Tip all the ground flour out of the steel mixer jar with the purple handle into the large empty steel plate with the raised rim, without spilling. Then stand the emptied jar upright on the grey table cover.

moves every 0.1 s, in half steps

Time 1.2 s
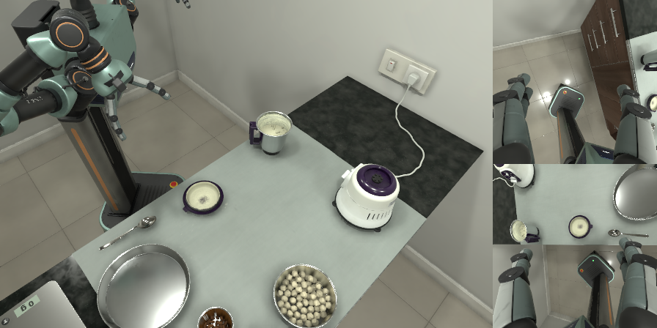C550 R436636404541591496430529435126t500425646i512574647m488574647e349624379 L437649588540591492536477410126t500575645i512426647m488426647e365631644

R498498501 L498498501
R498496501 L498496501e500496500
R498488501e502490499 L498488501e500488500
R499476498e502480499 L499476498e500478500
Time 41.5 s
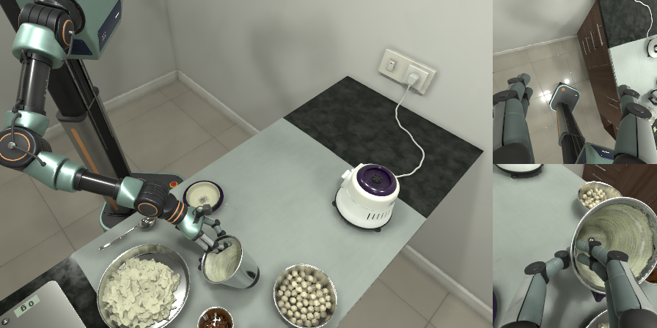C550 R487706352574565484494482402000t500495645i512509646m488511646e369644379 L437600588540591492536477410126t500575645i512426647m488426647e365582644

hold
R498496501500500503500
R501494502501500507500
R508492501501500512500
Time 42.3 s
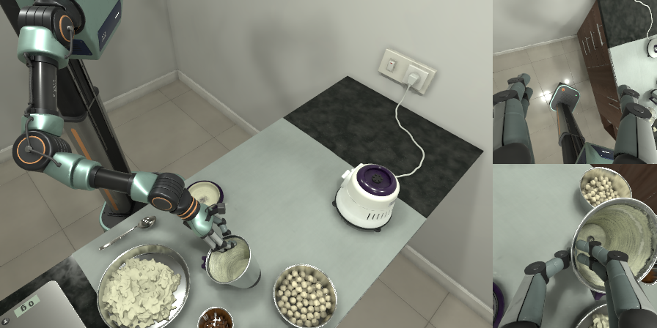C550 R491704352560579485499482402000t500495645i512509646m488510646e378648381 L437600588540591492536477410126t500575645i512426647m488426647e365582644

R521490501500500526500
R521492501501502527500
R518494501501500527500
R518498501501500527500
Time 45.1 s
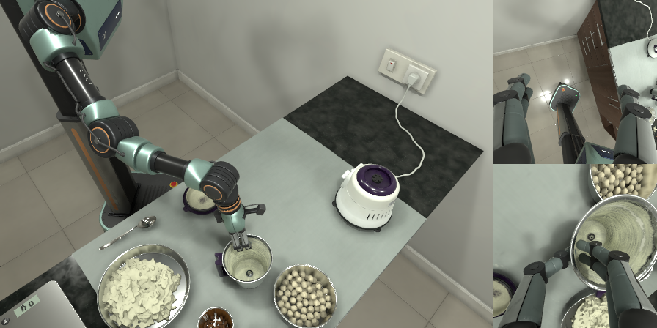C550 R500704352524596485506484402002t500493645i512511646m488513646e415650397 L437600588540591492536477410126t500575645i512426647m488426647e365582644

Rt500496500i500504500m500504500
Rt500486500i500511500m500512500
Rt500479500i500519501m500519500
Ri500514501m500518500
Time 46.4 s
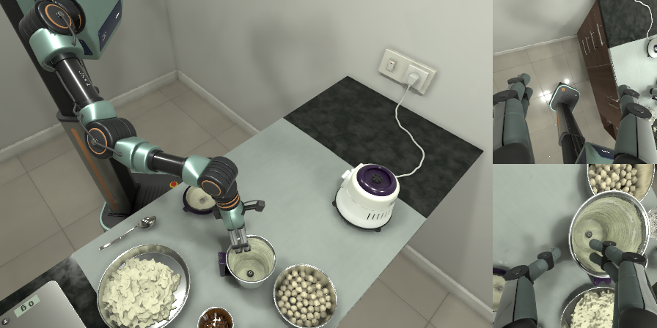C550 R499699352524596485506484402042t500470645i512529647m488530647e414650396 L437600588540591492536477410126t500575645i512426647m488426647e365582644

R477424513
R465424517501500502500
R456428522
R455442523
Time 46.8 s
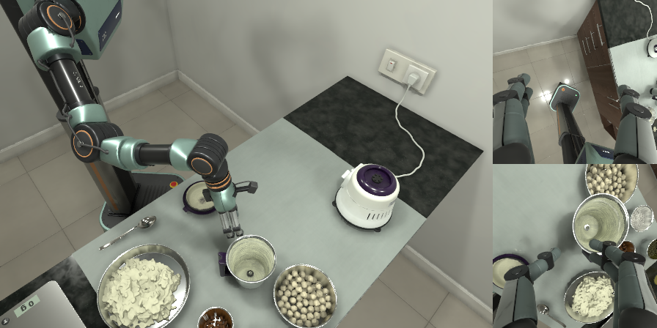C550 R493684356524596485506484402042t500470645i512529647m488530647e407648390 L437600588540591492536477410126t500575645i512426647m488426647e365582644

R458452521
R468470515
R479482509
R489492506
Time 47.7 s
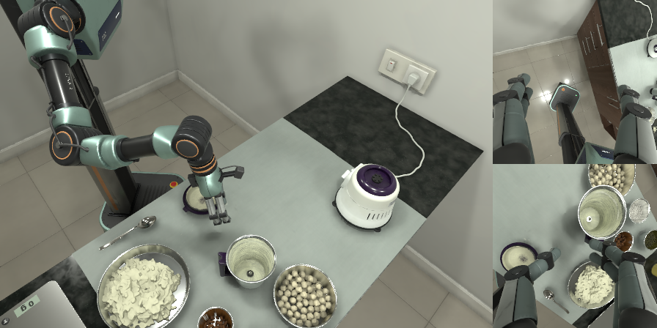C550 R486676359523596486506484401042t500470645i512529647m488530647e399646384 L437600588540591492536477410126t500575645i512426647m488426647e365582644

hold
hold
hold
hold
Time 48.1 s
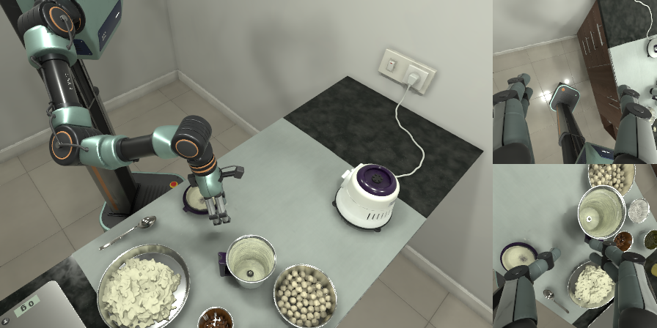C550 R486676359523596486506484401042t500470645i512529647m488530647e399645384 L437600588540591492536477410126t500575645i512426647m488426647e365582644

hold
hold
hold
hold
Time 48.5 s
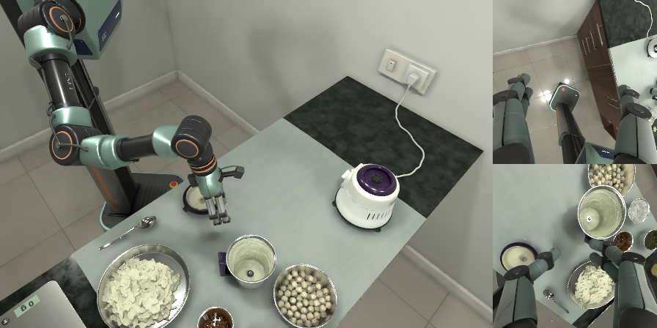C550 R486676359524596486506484401042t500470645i512529647m488530647e399645384 L437600588540591492536477410126t500575645i512426647m488426647e365582644

done
